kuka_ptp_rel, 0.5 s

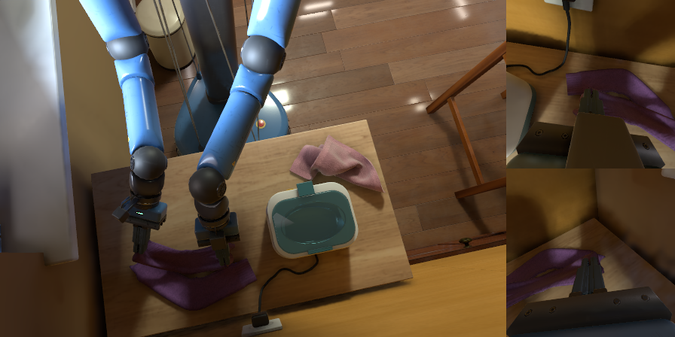R joints -3 1 100 -30 -53 -144, 609 -277 263, 75 -36 -56, -43 -90 0, 3. L joints -33 30 66 -23 -61 35, 676 -81 264, 67 -3 -74, -4 -100 0, 2. Torso joints 833. Base. Camera 678 -6 1151, -23 4 -97, 20 98 0

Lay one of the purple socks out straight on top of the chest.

R: PTP_REL {A1 -0.72, A2 7.40, A3 -16.98, A4 -5.24, A5 7.75, A6 7.71}
R: GRIP(4.7)
L: PTP_REL {A1 2.81, A2 10.10, A3 -25.81, A4 -3.65, A5 15.13, A6 5.70}
L: GRIP(0.5)
